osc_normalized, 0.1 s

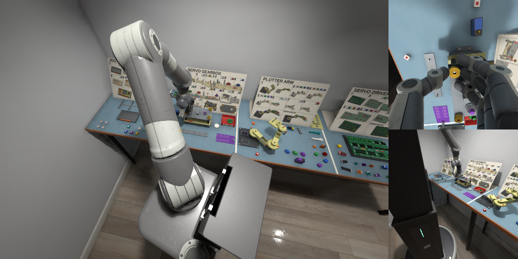R 308 -462 116, 0 -3 -100, 12 -99 3, 20, tips 0 -20 175, 30 15 176, 0 24 179, -30 14 177. Base. Head -64 56. Camera -29 93 873, 25 -50 -83, -90 -44 0

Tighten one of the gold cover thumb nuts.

[0.000, 0.000, 0.000, 0.000, 0.004, -0.326, 0.93, 0.000, 0.000, 0.000, 0.000, 0.000, 0.000, 0.000, 0.000, 0.000, 0.000, 0.000, 0.000, 0.000, 0.000, 0.000, 0.000, 0.000]
